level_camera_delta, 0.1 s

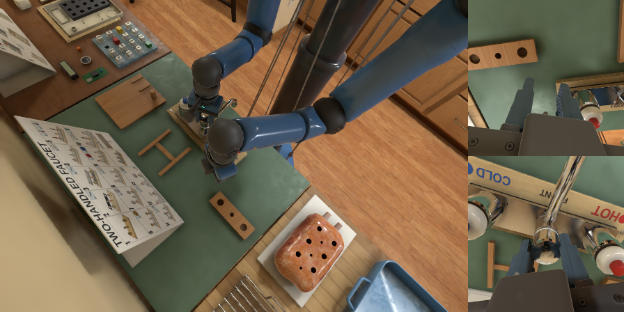R -3 711 445, 0 100 0, 95 0 -31, 36. L 41 665 238, 0 100 0, -43 0 90, 32. Base. Camera 1702, 12 91 40, 99 -13 0

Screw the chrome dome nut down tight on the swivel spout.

R500500500500500500514 L500500500 B500500500
